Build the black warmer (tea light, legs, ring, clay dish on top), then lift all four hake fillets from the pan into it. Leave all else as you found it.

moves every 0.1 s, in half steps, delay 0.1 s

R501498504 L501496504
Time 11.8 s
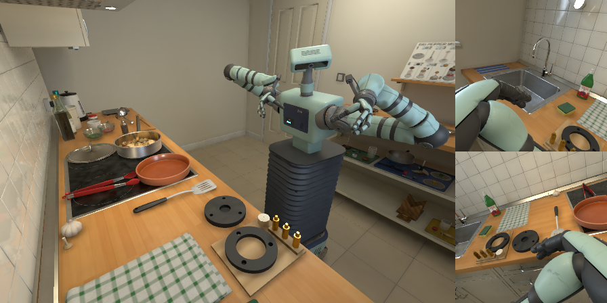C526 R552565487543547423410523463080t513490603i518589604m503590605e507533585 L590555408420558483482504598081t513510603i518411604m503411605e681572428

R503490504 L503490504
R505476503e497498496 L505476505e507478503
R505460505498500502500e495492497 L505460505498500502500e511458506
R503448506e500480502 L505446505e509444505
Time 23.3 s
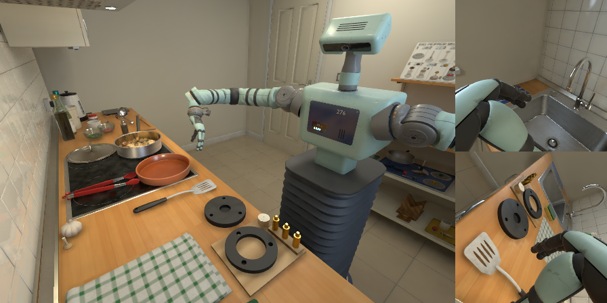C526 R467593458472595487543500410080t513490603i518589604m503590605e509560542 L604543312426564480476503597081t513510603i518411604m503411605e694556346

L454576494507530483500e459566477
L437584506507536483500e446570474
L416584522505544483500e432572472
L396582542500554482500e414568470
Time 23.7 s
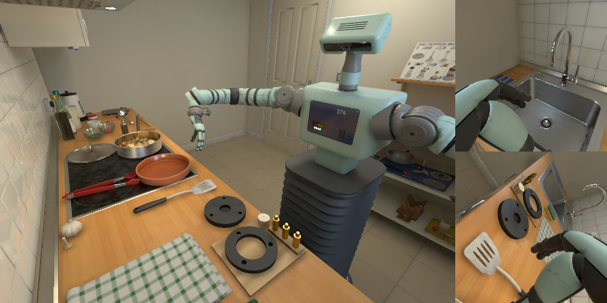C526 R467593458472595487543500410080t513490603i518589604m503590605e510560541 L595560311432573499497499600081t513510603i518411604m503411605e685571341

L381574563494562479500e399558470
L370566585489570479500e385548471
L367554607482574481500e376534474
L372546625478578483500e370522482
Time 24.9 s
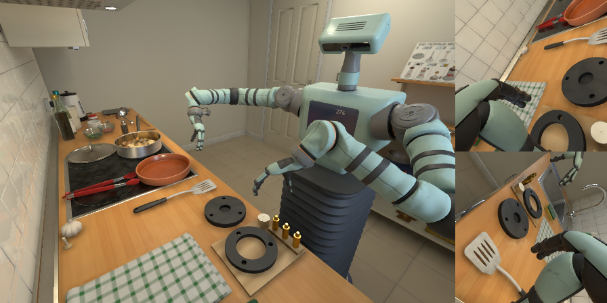C526 R467593459472595487543500410080t513490603i518589604m503590605e510559542 L532593378494600499600506501081t513510603i518411604m503411605e612577333

L494512543476530497500e460476513
L498508527484520497500e474482509
L499502513491510498500
L502496504497504500500
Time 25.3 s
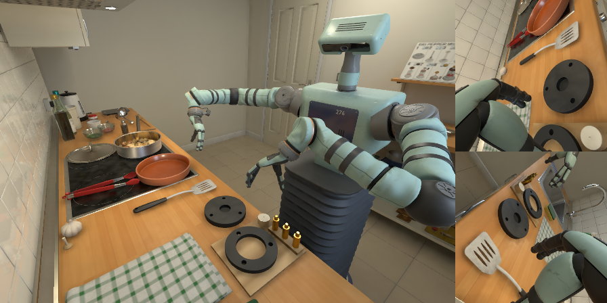C526 R467593459472595487543500410080t513490603i518589604m503590605e510560542 L530596387495598481597500477081t513510603i518411604m503411605e602571336

hold
L504498498
hold
hold
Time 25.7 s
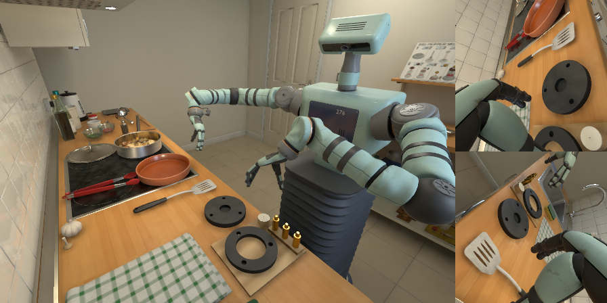C526 R467593459472595487543500410080t513490603i518589604m503590605e510560542 L529596388495598480597500475081t513510603i518411604m503411605e602570336

hold
L506494500
hold
hold
hold
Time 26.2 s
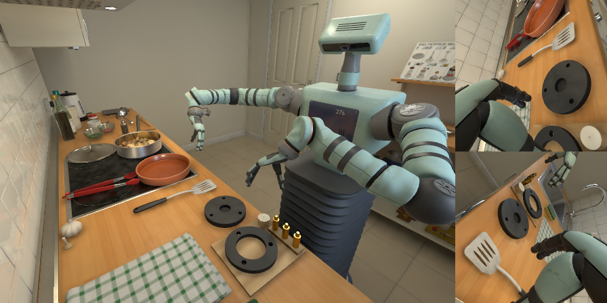C526 R467593459472595487543500410080t513490603i518589604m503590605e510560542 L530596388495598480597500475081t513510603i518411604m503411605e602570336

Rt500506501i500494501m500494500 Lt500494501i500506501m500506500
Rt500511501i500489501m500488500 Lt500489501i500511501m500512500
Rt500511501i500488501m500488500 Lt500489501i500512501m500512500
Rt500512500i500489500m500488500 Lt500489500i500510500m500512500
Rt500511500i500489500m500488500 Lt500490501m500503500
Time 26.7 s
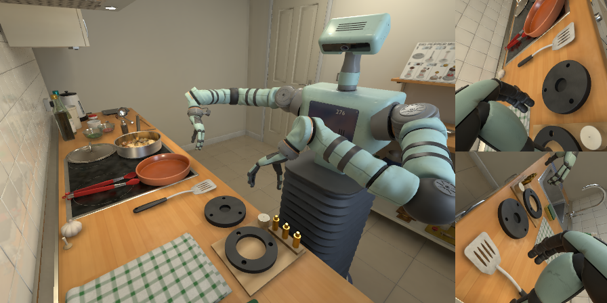C526 R467593459472595487543500410064t513501605i518577606m503578605e510560542 L530596388495598480597500475064t513499605i518423606m503422605e602570336

Rt500505500i500498500m500498500 Lt500499500i500500499m500501500
Rt501518498i500489499m500494499 Lt500498500i500501500m500501500
Rt500503500i500497500m500497500 Lt501486499i500509500m500506500
Rt500512499i500491499m500493499 Lt500500499i500502500m500503500
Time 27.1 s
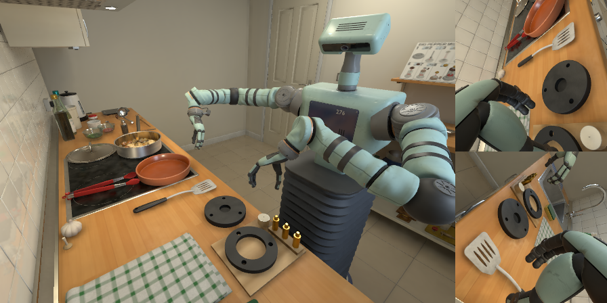C526 R467593459472595487543500410040t513515604i518566605m504569605e510560542 L530596388495598480597500475055t513494605i518427605m504426605e602570336

Rt499495500i500502500m500499500 Lt500496500i500504500m500503500
R507498495i500503500 L504514498t499506500i500496500m500499500
R511500491 L504540498
R511500491 L505566497
